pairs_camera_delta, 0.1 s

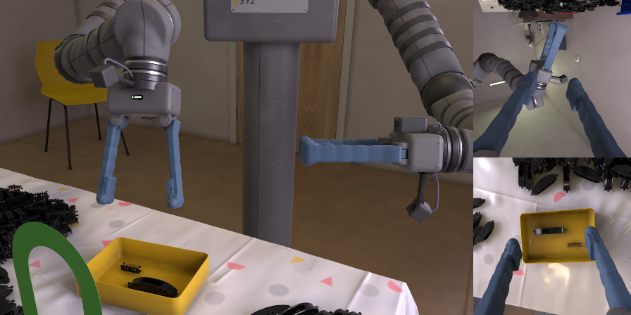R -140 56 654, -4 100 -3, -97 -3 23, 93. L 104 -10 630, -100 0 7, -7 13 -99, 44. Camera 436, 0 -94 -35

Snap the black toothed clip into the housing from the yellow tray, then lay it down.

R: position x=+17 y=+67 z=-2 rotation rx=+7.0 ry=+5.0 rz=+2.4 | L: position x=-50 y=+9 z=-20 rotation rx=+1.5 ry=+2.3 rz=+6.7 grip=-10
